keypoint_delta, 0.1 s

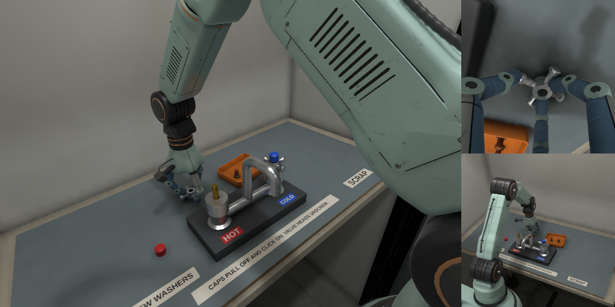R -139 421 512, 0 100 0, -56 0 83, 33, tips 0 -31 146, 14 15 142, -15 15 143. Base. Camera 456, -4 51 86, 100 8 0

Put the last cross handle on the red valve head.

R503472495492500512509500487t500527488i483482489m519481487
